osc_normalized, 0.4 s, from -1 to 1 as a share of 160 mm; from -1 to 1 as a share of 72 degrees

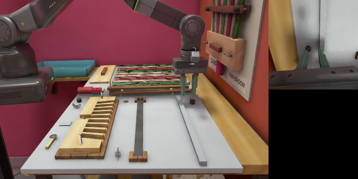R 701 -258 63, -1 0 -100, -99 13 1, 27. Base. Camera 406 -969 349, 13 93 -34, 99 -15 -4

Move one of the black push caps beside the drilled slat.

[0.089, -0.028, -0.042, 0.000, 0.000, 0.000, 0.51, 0.000, 0.000, 0.000]
